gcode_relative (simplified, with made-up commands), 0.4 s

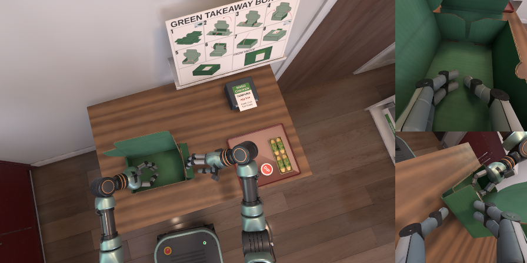R 568 -150 116, -2 74 -68, 48 60 64, 47, tips 0 -33 145, 12 31 146, -12 31 146. L 592 24 25, 14 -70 -70, -98 -18 -2, 8, tips 0 13 145, 12 -12 147, -12 -12 146. Base. Camera 491 -146 1147, 21 -4 -98, -20 -98 0

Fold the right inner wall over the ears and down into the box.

T1 G91 G1 X6.2 Y21.5 Z-2.6 A-2.9 B-10.1 C9.9 S47.4
T2 G91 G1 X0.0 Y0.0 Z0.0 A0.0 B0.0 C0.0 S22.7
T2 M100 (middle) 0.0 1.1 0.0
